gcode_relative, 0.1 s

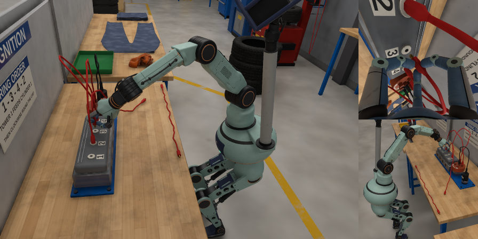R 672 157 175, 62 -29 -73, 66 -31 68, 16, tips 0 -16 131, 14 6 132, -15 6 132. Base. Camera 514 1176 834, -17 -82 -54, -98 16 6

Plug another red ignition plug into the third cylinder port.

G91 G1 X-0.5 Y0.9 Z-6.0 A0.0 B0.0 C0.0 S0.3
